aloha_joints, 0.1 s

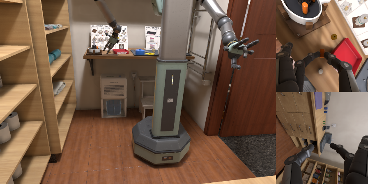R joints -42 24 -126 63 -4 -14 -58, -695 -149 1045, -92 25 -30, -32 -6 95, 44, tips 0 -31 145, 23 102 129, 0 30 147, -23 102 129. L joints 59 83 -114 117 -2 -47 -124, 424 464 930, 55 24 -80, 74 -59 33, 8, tips 0 14 145, 23 -83 142, 0 -12 146, -23 -90 139. Torso joints 914. Base. Camera -1509 470 1220, 92 -14 -37, -14 -99 4
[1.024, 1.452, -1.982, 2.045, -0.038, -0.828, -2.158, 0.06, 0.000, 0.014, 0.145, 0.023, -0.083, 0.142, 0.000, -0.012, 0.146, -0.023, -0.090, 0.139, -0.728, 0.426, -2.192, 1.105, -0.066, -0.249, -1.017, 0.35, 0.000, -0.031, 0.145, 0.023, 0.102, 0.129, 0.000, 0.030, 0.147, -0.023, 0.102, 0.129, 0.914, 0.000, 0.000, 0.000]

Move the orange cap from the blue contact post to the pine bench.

[1.034, 1.512, -1.912, 2.081, -0.161, -0.594, -1.747, 0.00, 0.000, 0.010, 0.144, 0.023, -0.087, 0.140, 0.000, -0.005, 0.144, -0.023, -0.089, 0.139, -0.727, 0.427, -2.192, 1.108, -0.066, -0.249, -1.017, 0.35, 0.000, -0.032, 0.145, 0.023, 0.102, 0.130, 0.000, 0.030, 0.146, -0.023, 0.102, 0.130, 0.914, 0.000, 0.000, 0.000]
